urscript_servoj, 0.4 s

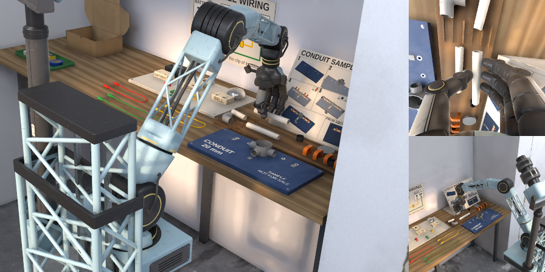R joints -1 33 18 80 -11 64 14, 809 164 80, 8 2 -100, 99 10 8, 15, tips 0 -20 176, 30 17 178, 0 18 178, -30 19 178. Torso joints 297. Base. Camera -760 -1022 896, 66 62 -43, 71 -71 5
servoj([-0.0123, 0.5744, 0.3121, 1.3933, -0.1900, 1.1218, 0.2497])
rq_move(231)
set_thumb([0.000, -0.020, 0.176])
set_index([0.030, 0.017, 0.178])
set_middle([0.000, 0.018, 0.178])
set_ring([-0.030, 0.019, 0.178])
set_torso([0.297])
set_base([0.000, 0.000, 0.0000])

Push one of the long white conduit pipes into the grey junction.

servoj([0.1443, 0.3657, 0.5024, 1.7475, -0.2452, 0.8461, 0.3884])
rq_move(255)
set_thumb([0.000, -0.009, 0.172])
set_index([0.030, 0.012, 0.176])
set_middle([0.000, 0.014, 0.176])
set_ring([-0.030, 0.013, 0.176])
set_base([0.000, 0.000, 0.0001])
